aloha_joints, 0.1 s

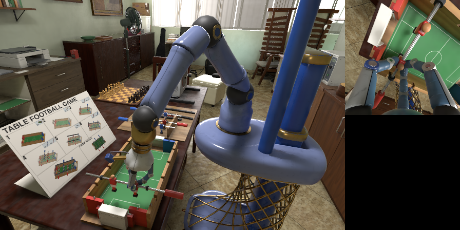R joints -50 38 9 100 -20 36 159, 366 412 116, 16 5 -99, 5 -100 -5, 8, tips 0 -17 145, 5 7 141, -6 7 141. Torso joints 537. Base. Camera 131 840 620, 23 -86 -45, -96 -27 3
[-0.865, 0.671, 0.155, 1.745, -0.341, 0.625, 2.771, 0.05, 0.000, -0.017, 0.145, 0.005, 0.007, 0.141, -0.006, 0.007, 0.141, 0.537, 0.000, 0.000, 0.000]

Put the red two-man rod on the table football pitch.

[-0.885, 0.705, 0.123, 1.749, -0.312, 0.574, 2.743, 0.00, 0.000, 0.001, 0.135, -0.008, -0.005, 0.131, 0.007, -0.004, 0.131, 0.537, 0.000, 0.000, 0.000]
